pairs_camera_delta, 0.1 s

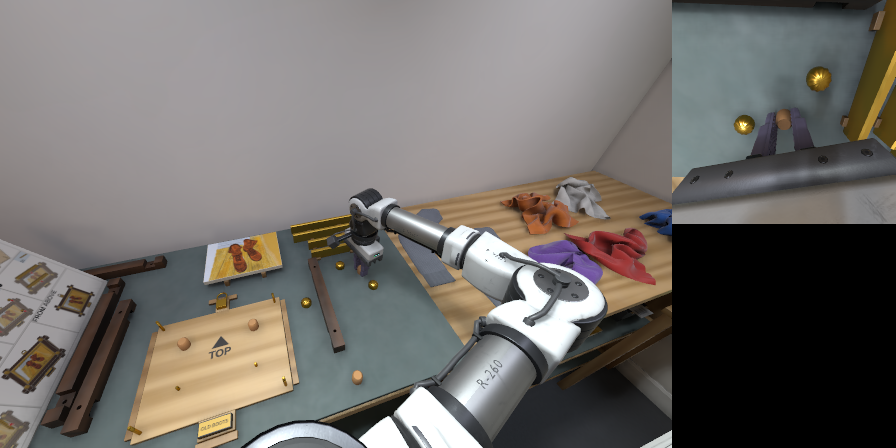R 72 129 726, 1 78 63, -53 -53 66, 20. Base. Camera 1431, 0 -77 -64

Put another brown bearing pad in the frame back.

position x=+2 y=-22 z=-5 rotation rx=+0.1 ry=+0.1 rz=-0.1 grip=-20 | base forward=+0 left=+0 turn_left=+0.0
